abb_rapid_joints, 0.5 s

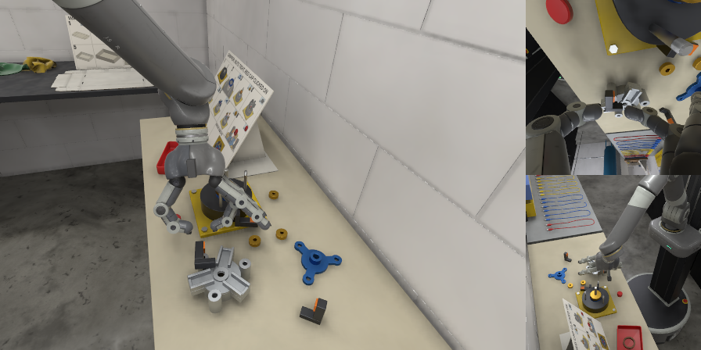R joints -14 30 -5 109 -41 68 37, 514 -27 88, -19 -40 -90, 85 -53 6, 33, tips 0 -29 158, 30 124 157, 0 27 160, -30 124 157. Torso joints 756. Camera 337 -386 523, 54 59 -60, 77 -64 7
MoveAbsJ [-13.8,29.8,-5.4,109.5,-41.1,68.2,37.4], vmax, fine, tool0;
g_MoveTo 33.2;
Set_thumb [0.0,-29.3,157.8];
Set_index [30.3,124.0,157.4];
Set_middle [0.0,27.2,160.2];
Set_ring [-30.3,124.3,156.9];
Set_torso [755.9];

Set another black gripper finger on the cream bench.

MoveAbsJ [-14.2,31.1,-5.3,109.4,-41.3,68.2,37.9], vmax, fine, tool0;
Set_thumb [0.0,-29.2,157.8];
Set_index [30.3,123.9,157.5];
Set_middle [0.0,27.7,160.1];
Set_ring [-30.3,123.9,157.5];
